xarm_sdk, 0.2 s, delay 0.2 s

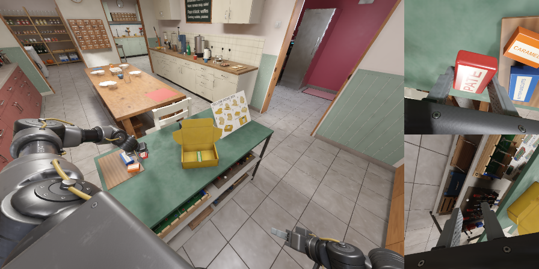R 426 -118 121, 24 60 -76, -36 79 50, 31. L 437 690 104, 39 26 -88, -77 62 -16, 51. Base. Head 32 40. Camera 123 46 767, 65 41 -64, 53 -85 0
right.set_servo_cartesian([426.4, -117.5, 120.8, 146.9, 24.1, -170.0])
right.set_gripper_position(236)
left.set_servo_cartesian([437.1, 690.3, 104.2, -170.0, 26.3, -124.4])
left.set_gripper_position(395)
base.move(0.0, 0.0, 0.0)
head.move(31.9, 39.6)

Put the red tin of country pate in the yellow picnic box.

right.set_servo_cartesian([426.3, -117.9, 121.0, 146.9, 24.1, -170.1])
left.set_servo_cartesian([495.9, 597.8, 112.0, -166.0, 25.9, -126.4])
left.set_gripper_position(330)
base.move(-0.1, 0.0, 0.0)
head.move(31.8, 39.7)
